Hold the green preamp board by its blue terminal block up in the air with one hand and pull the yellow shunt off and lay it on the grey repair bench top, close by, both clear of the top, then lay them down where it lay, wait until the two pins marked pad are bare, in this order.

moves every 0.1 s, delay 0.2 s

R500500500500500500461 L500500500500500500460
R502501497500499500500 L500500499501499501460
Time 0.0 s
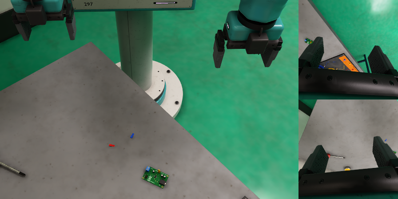C554 R443620383500600499600500503094 L548619361500600500600500502094

R506503492500496500500 L499500498502497502460
R513505485500493500500 L498501497504494503462
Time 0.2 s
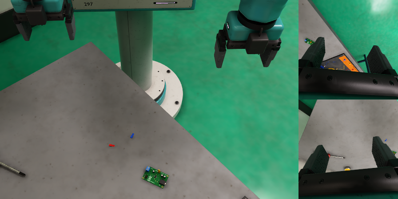C554 R443620383500600499600500503087 L548619362500600500600500502084

R519508478500489500500 L496502495506492505500
R524511471500486500500 L496503493507490506500
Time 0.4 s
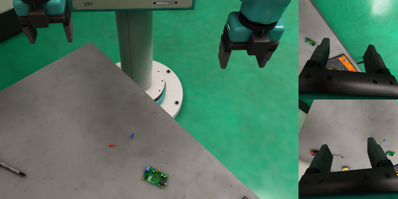C554 R445620381500600499600500507069 L548619361498600502600502505066

R528513466499484499500 L495502492508487507500
R531515463499483499500 L495503492509486508500
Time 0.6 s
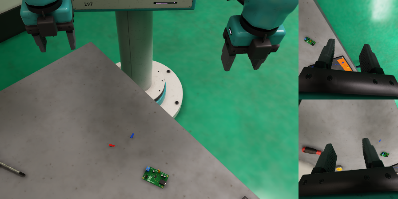C554 R449622376500600500599500516055 L547620360494600506599506512048

R531515463499482500500 L495502492509487509500
R531516464499482500500 L495502491509487508500
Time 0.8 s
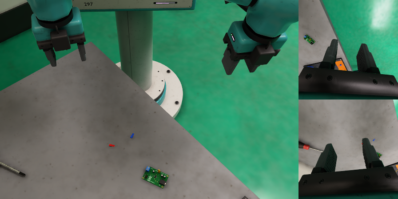C554 R456625368501600499596499528055 L546620358487598512597510523042

R530517464499483499500 L494502491510486508500
R530519463499482499500 L494503491510486508500
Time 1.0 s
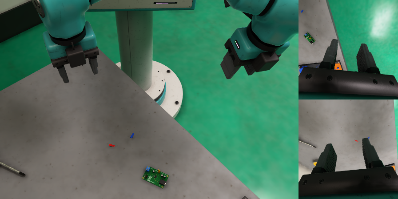C554 R462628360501600499591500541055 L545621356479596517593514533042

R530519464499482500500 L495502491509487508500
R530521465499482500500 L494502491509486509500
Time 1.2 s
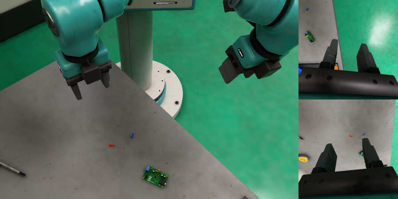C554 R469632352502600499585499552055 L543621354472594521588516544042

R529523466499483499500 L495502491509486509500
R527526467500483499500 L495502491509486508500
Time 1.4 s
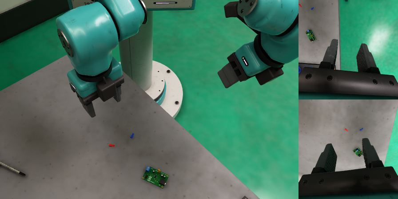C554 R477638342502600499575500567055 L542622352462589525580519557042

R526529468499482500500 L494501491509487508500
R522531473499484500500 L495501490509487509500
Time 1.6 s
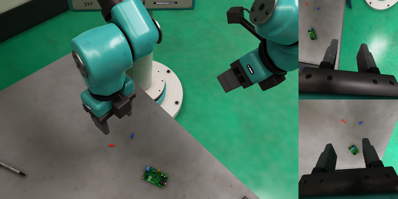C554 R482641337503600499568499573055 L541622350456586526575519564042

R516530481499486500500 L495502490509486509500
R509525489499489499500 L494501490509486508500
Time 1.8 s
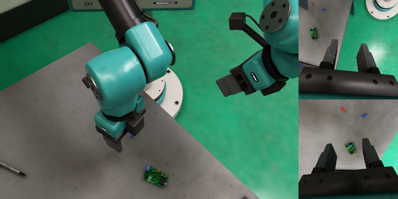C554 R488648330502600499557500582055 L539622348448581527567519572042

R505519494499493499500 L494501490510486508500
R501510497500497500500 L495501490510486508500
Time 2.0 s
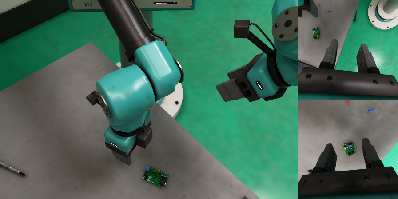C554 R490654327503600499549500587055 L538623346440576526557518580042

R500505500 L496502490509487508500
L495501489508487509500
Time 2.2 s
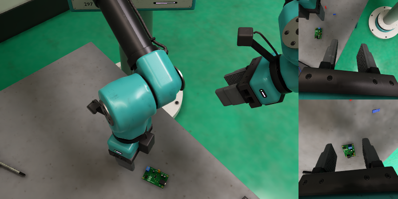C554 R491658326503600499545500589055 L537623344433570525548514587042

R500499500499500500500 L495502489509486509500
L496501490509487508500
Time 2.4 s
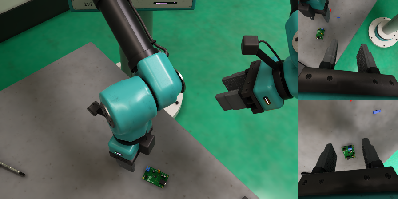C554 R491658326503600499545500589055 L536623342427564523538511592042

L496501491508488507500
L497501493506491505500
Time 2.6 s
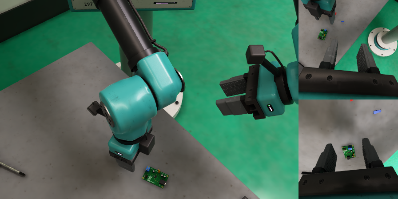C554 R491658326503600498545500589055 L535624339420557519527506596042

L498500495504494504500
L499500497502496502500
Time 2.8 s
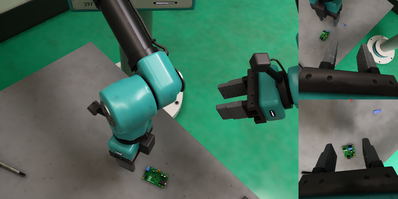C554 R491658326503600498545500589055 L534624337416553515519502598042

hold
hold
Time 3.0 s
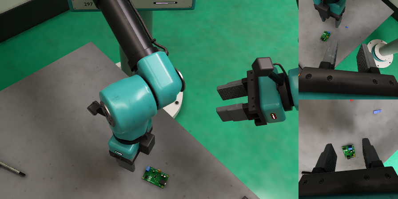C554 R491658326503600498545500589055 L534624337415550514516500599042

hold
R501502499500500500465
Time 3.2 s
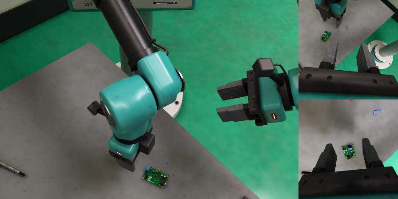C554 R491658326503600498545500589055 L534624336414550513515500599042

R502505499
R502508498
R503511497500499500500
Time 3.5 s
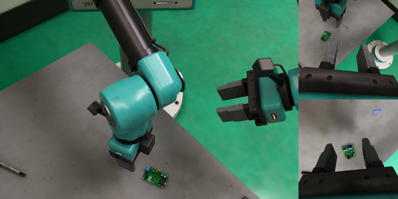C554 R491658326503600498545500589051 L534624336414550513515500599042

R505515497
R506517497
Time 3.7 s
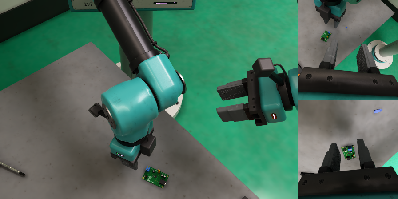C554 R492660325503600498545500589033 L534624336415550513515500599042

R506515497
R505513498
